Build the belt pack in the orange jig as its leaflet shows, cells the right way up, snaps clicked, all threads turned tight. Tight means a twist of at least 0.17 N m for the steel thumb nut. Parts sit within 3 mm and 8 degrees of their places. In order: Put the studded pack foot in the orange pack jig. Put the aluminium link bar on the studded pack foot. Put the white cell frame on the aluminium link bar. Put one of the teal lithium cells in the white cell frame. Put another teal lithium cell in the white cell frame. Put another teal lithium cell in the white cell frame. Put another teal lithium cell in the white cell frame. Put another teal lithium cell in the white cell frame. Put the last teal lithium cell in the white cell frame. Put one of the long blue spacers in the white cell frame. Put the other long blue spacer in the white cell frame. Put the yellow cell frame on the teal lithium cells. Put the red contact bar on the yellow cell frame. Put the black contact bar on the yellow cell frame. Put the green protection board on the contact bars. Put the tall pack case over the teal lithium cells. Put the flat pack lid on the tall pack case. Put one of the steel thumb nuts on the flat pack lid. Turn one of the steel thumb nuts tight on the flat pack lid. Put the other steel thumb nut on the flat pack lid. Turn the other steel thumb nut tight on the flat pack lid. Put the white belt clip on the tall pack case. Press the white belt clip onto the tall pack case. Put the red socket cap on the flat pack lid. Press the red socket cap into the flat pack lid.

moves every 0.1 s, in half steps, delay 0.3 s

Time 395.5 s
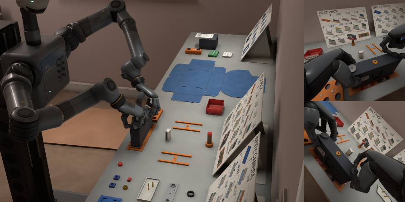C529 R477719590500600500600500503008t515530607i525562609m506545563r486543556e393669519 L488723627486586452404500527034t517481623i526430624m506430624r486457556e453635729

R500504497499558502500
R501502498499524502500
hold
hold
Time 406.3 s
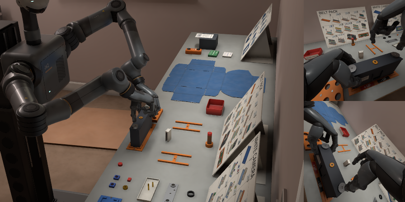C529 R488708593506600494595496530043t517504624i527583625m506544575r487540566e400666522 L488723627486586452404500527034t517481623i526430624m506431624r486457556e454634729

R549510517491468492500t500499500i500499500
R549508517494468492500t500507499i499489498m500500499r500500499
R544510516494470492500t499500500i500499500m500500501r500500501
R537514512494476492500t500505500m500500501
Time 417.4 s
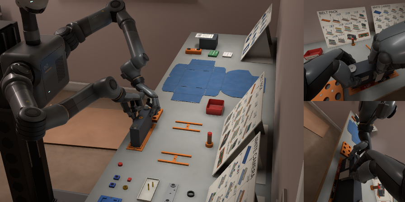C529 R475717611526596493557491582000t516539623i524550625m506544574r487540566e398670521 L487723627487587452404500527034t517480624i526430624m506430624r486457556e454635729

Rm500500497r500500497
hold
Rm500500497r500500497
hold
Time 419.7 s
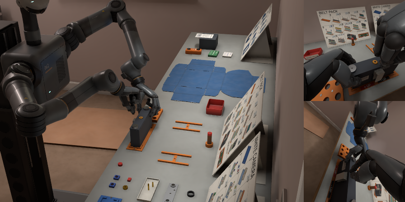C529 R474710611525597493557492581000t515539623i524550625m506545564r486543557e398666521 L488723627486586452404500527034t517481624i526430624m506430624r486457556e453635729

R500474500m500500501r500500501
R502492501
R500510500
R500512500
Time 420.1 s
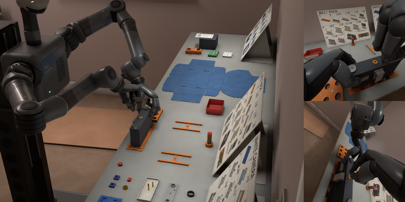C529 R475706611525597493557492581000t516539623i524550624m506544568r487541560e398663521 L488723627486586452404500527034t516481624i526430624m506430624r486457556e453635729

hold
hold
hold
Rt501501500i500501500
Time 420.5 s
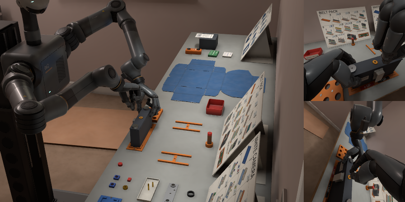C529 R475705611524597493557492581000t516539623i524550624m506544568r487541561e398663521 L488723627486586452404500527034t516481624i526430624m506430624r486457556e453635729

Rt500490502i501515504m500500501r500500501
Rt498471503i503530504m500500503r500499502
Rt501458501i505548499m500500505r500499504
Rt501459497m500500505r500499505
Rt502473496i503526495
Rt501487497m500500502
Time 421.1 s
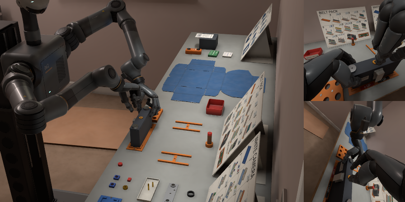C529 R475705611525597493557492581019t515522626i526571629m506544570r487541562e398663521 L488723627486586452404500527034t516481624i526430624m506430624r486457556e453635729

hold
hold
Rt500499500
R500500497t500508502i499494502
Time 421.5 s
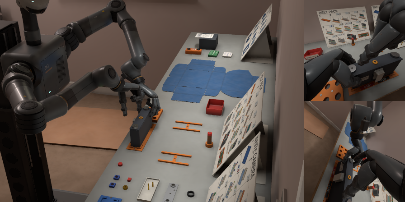C529 R475705611525597493557492581070t517488622i529605624m506544575r487540567e398663521 L488723627486586452404500527034t516481624i526430624m506430624r486457556e453635729

R497500482502502501500t500514502i499487502
R493500461502504504500t500516498i498485499e467478483
R488500439504506508500t500512495i499489497e448466481 Le503502497
R485500423504506511500t500510489i499491491e437458482
R483500416504508511500t500512486i499489485
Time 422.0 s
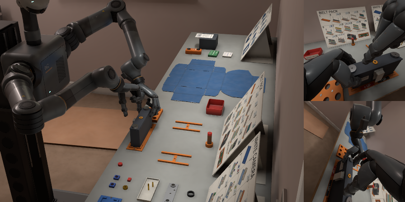C529 R474705609524597493558491581056t517498624i528595626m506544575r487540567e397663520 L488723627486586452404500527034t516481624i526430624m506430624r486457556e453635729

R485500415504508511500t500511489i499489487
R485500415504508514500t500510494i499490493
R486500416504508514500t500508499i499493499
R485506418504508511500t500502499i500497499m500500499
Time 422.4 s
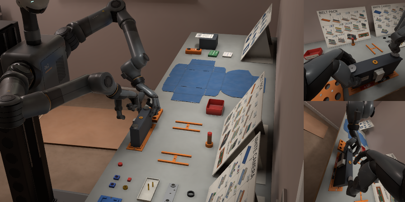C529 R470705593517598495563493577031t517514611i527579613m506544575r487540567e384655516 L488723627486586452404500527034t516481624i526430624m506430624r486457556e453634729

R485514418504508511500t500499500i500499500m500500499
R487528422504506511500t500501500i500497500m500500501
R487540430504506511500t500503500m500500501
R489556444502506510500t500502500i500499500
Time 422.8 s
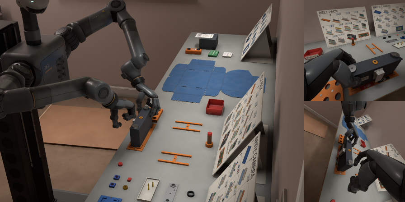C529 R467706575508600498568496573020t517521608i526572609m506544575r487540567e371648516 L488723627486586452404500527034t516481624i526430624m506430624r486457556e453634729

R493570458501504506500t501504499i500496499m500500498r500500499
R496580473500502503500t500500499i500499500m500500499r500500501
R497580487500502503500t500500499i500498499r500501500
R499568494t500500501i500501500m500500501r500500501
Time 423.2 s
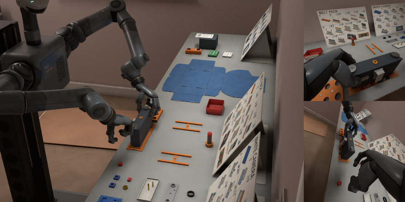C529 R464716561501600500571499570017t517523608i526569609m506544575r487540567e366646516 L488723627486586452404500527034t516481624i526430624m506430624r486457556e453634729

R501550498t500501501
R500526500
hold
R500500500
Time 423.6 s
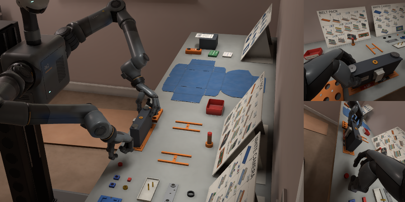C529 R463731559499600501572500570015t517524607i526567608m506544575r487540567e368652515 L488723627486586452404500527034t516481624i526430624m506430624r486457556e453634729

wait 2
R502512501 Lt502482496i500509498m499510497
R502526501 L499504502500502500500t500498500i500501500m500501500
R500536500 Lt500501500i500499500m500499500
R500536500e508510499 Lt500501500i500498500m500499500
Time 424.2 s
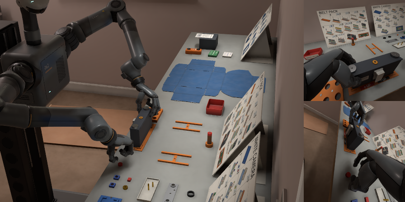C529 R463733559500600501572500570015t517525608i526568609m506544575r487540567e368653515 L488723627486586452404500527034t516481624i526430624m506430624r486457556e453634729

R499530502 Lt500501500i500498500m500498500
R500522500 Lt500502500i500498500m500498500
R500512500 L500500500t500507500i501493500m500492500r500501503
Li501491500m500490500r500501505
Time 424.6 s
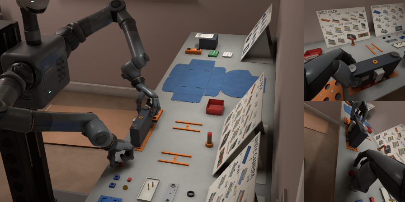C529 R463740559499600501572500570015t517525608i526568609m506544575r487540567e370656514 L488723627486586452404500528038t517483624i526428625m506428624r486457556e453634729

Rt500502500i500498500 Lt500504500m500493500r500501505
Rt500505500i500496500 Lm500497500r500501505
Ri500496500 Lr500501505
Ri500496500 Lr500501504
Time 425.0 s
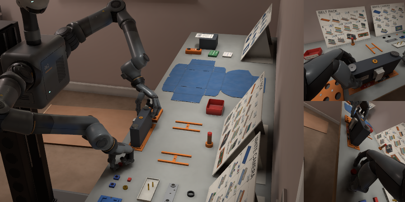C529 R463743559500600501572500569015t518525607i526568609m506544575r487540567e371657514 L487723627486586452404500528050t517488624i526422625m506421625r487458559e453635729

Ri500496500 Lr500501503
Ri500496500
Rt500502500i500496500 Lt500499500
Ri500498501
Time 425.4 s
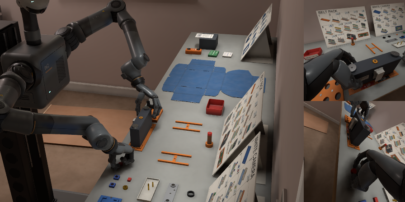C529 R463743559500600501572500569009t518529607i526564608m506544575r487540567e371657514 L487724627486586452404500528055t517489624i527418625m506418625r487459564e453635729

Rt500500499i500499500m500500499r500500499
Rt500502499i500498498m500500497r500500497
L502496501
R498492499t500504499i500497499m500500497r500500497 L504482508
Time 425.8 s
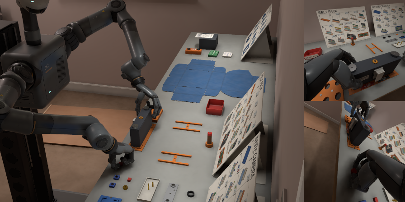C529 R463743559500600501572500570005t518530607i525560609m506544575r487540567e371657514 L487723627486586452404500528054t517489624i527418625m506418625r487460567e453634729

R499482502m500500497r500500497 L504466517
R499470502m500500497r500500497 L505452525
R500462500i500496499m500500497r500500497 L507444532501500498500
R500444500 L507448542504500498500
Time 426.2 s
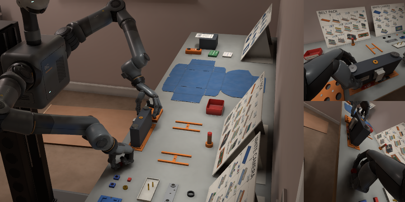C529 R463742559499600501572500569005t517530607i525560608m506544572r487540564e371657514 L488722627486586452404500528054t517489624i527418625m506418625r487460567e453633730

R500426503m500500497r500501498 L507458552508500499500
R503412505 L505470569513500497500
R504412511500502500500 L504478583519500495500
R508426522500506500500m500501498r500501498 L504480593522500495500
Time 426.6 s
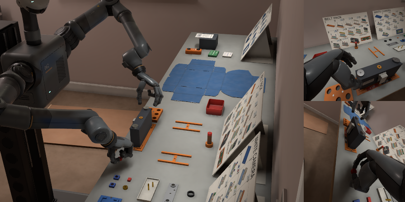C529 R463734559500600501572500570004t517531607i525559609m506544568r487540561e369653515 L489711634487587453404500528054t517488624i527418625m506418625r487460567e445627736

R513446534500510500500 L503480601524502493500
R521464551500516500500 L503480601524502493500
R526476566500520500500 L504480602524500493500
R531488582500524500500 L504480602524500493500
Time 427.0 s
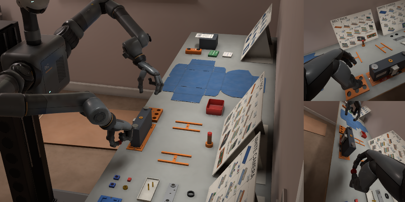C529 R464716561500600500573500568005t517531607i525559609m506544566r487541559e366647516 L491706652490593464404500527054t517488624i527418625m506418625r487460567e432629748

R536496594500528500500e574540501 L504480602526502493500
R540500600500530500500e589544508 L506480600525502495500
R540500600501530498500e597550520 L505482595524500493500
R538502596501530498500 L505488576519500495500
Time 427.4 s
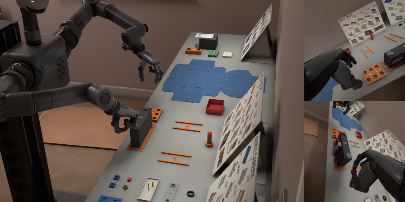C529 R469711575500600500582500557005t517531607i525559609m506545565r487542558e373651515 L491701674494598480404500528054t517488624i527418625m506418625r487460567e417636759

R534500590501528498500 L502494554514500496500
R528502573501524498500 L502506533508500499500
R519504552501518498500 L500516516506500499500
R511512530500510500500 L501512506
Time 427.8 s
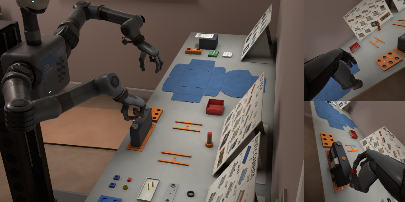C529 R478711596499600500593501538005t517531607i525559609m506545565r487542558e394661519 L492698694499600496404500529054t517488624i527418625m506418625r487460567e405643763

R506518515500504500500
R502514504
hold
hold
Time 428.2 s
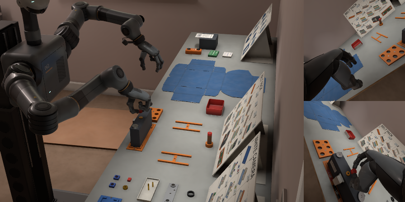C529 R483712608500600500597500525005t517531607i525559609m506545565r487542558e407667526 L493700699500600500404500529054t517488624i527418625m506418625r487460567e403643763

hold
hold
R498510499t502503499
R497520500501500498500
R497522500
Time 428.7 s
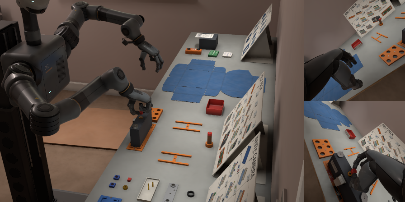C529 R483714608500600500597500525005t517531607i525559609m506545565r487542558e408669526 L493700698500600500404500529054t517488624i527418625m506418625r487460567e403643763

R500516500
R501508498
hold
hold
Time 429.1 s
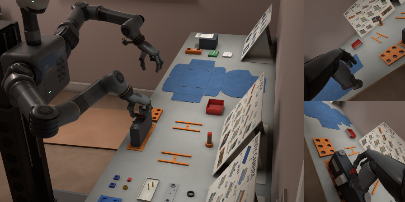C529 R482717608500600501597499525005t518530607i525559609m506545565r487542558e407670526 L493700698500600500404500529054t517488624i527418625m506418625r487460567e403643763

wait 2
Rt500502500i500498499
R500498500t499500500i500499500
Rt500499500i500501500
Rt500498500i500502500
Rt501498500i500503500
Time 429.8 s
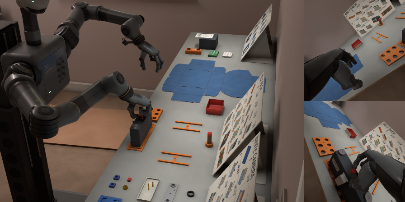C529 R483718608500600501597499525005t518530607i525559609m506545565r487542558e407671526 L493700698500600500404500529054t517488624i527418625m506418625r487460567e403643763

R500498500t500497500i500503500
R499488502t500496500i500506500m500499504r500499503
R497480500499500502500t500498500m500500506r500499505
R497484500m500500506r500498506
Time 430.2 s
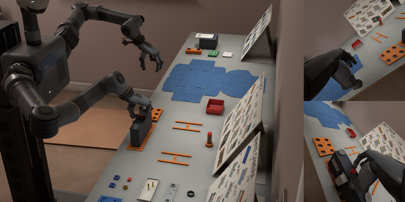C529 R483718608500600501597499525008t518528607i525561609m506545565r487542558e407671526 L493700698500600500404500529054t517488624i527418625m506418625r487460567e403643763

Rm500500506r500499505
R500498500r500500504
Rt500503500i500497500m500499503r500500503
Rt500505500i500495500
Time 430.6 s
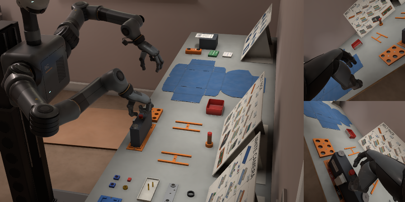C529 R482715608500600500597500525014t518525607i526567609m506545570r487541562e407669526 L493700698500600500404500529054t517488624i527418625m506418625r487460567e403643763

Ri500495500m500500501
Ri500495500
Ri500495500
Rt500501500i500495500
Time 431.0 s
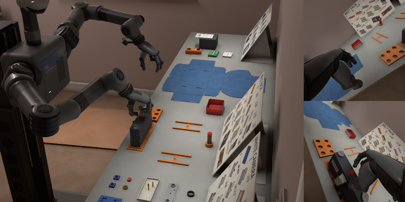C529 R482715608500600500597500525010t518528607i526565609m506544574r487540567e407669526 L493700698500600500404500529054t517488624i527418625m506418625r487460567e403643763

Rt500502500i500495500
Rt500503500i500495500
Rt500504500i500495500
Rt500504500i500495500
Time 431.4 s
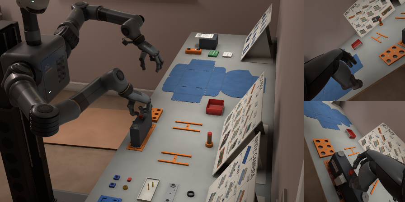C529 R482715608500600500597500525004t518531607i525559609m506544575r487540567e407669526 L493700698500600500404500529054t517488624i527418625m506418625r487460567e403643763

Rt500504500
Rt500504500
R500502500t500504500
R500510500t500504500
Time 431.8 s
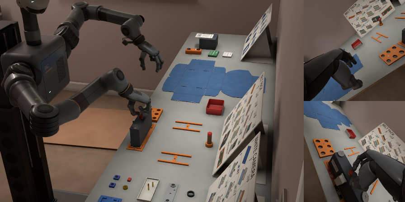C529 R482715608500600500597500525000t518534608i524552609m506544575r487540567e407669526 L493700698500600500404500529054t517488624i527418625m506418625r487460567e403643763

R500518500t500505500
R500520500t500501499i500498499
R498524499t501503498i500495497m500500498r500500498
R500530497t501506496i499492495m500500497r500500497
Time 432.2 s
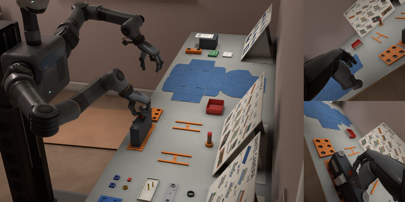C529 R482715608500600500597500525000t518538608i524551609m506544575r487540567e407670526 L493700698500600500404500529054t517488624i527418625m506418625r487460567e403643763

R500534497t501508497i499491496m500500497e500510503
Rm500500497r500500497e498504499
R498532496m500500497r500500497
Rm500500497r500500497
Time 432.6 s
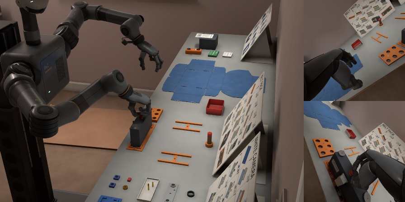C529 R483717609501600501597499525000t517540605i524549607m506544573r487540565e407671527 L492700699500600500404500529054t517488624i527418625m506418625r487460567e403643763

Rm500500497r500500497
Rm500500497r500500497
Rm500500497
Rm500500497r500501498
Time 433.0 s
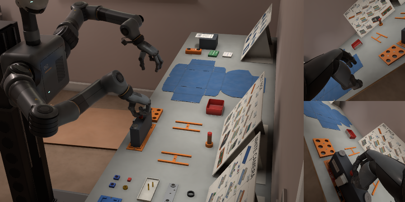C529 R483717609502600501597498525000t517540605i524549607m506544569r487540561e407670526 L492700699500600500404500529054t517488624i527418625m506418625r487460567e403644763

Rm500500497
R498530496m500501498r500501499
R498518496r500501499
R499504494r500501499
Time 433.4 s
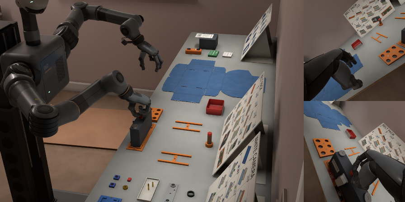C529 R483717609502600501597498525000t517540605i524549607m506544566r487540559e407670526 L492700699500600500404500529054t517488624i527418625m506418625r487460567e403644763

R500488497r500501499
R500472497r500501499
R498458499t502508496
R497458500t502508497i499494496
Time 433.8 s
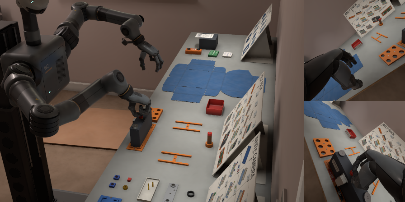C529 R483716609500600500597500525000t517540606i524548608m506545564r487542557e407670526 L493700699500600500404500529054t517488624i527418625m506418625r487460567e403644763

R499474502r500500501
Rt502507497
Ri499495496m500500501
hold
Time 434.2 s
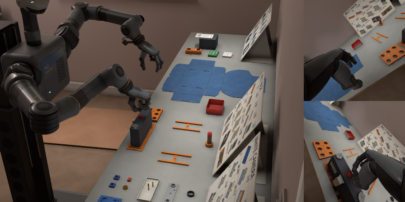C529 R482709608500600500597500525000t516540607i524548608m506545564r486543556e407666526 L493700698500600500404500529054t517488624i527418625m506418625r487460567e403644763

Rt502503499i500498498m500500498r500501498
Rt501500500i500500499m500500499r500500499
Rm500499502r500499502
Ri500499499m500499504r500498504
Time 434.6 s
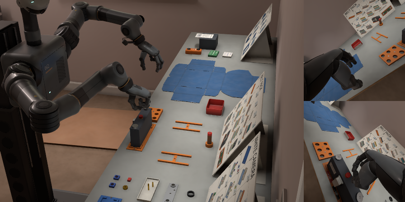C529 R482708608500600500597500525000t516541607i524549608m506545564r486543557e408666526 L493700698500600500404500529054t517488624i527418625m506418625r487460567e403644763

R500498500
R500486497t500494503i500507503m500500504r500499503
R498474496t500482507i502522508m500500506r500499505
R493478484500498500500t500472508i503532508m500500506r500500506
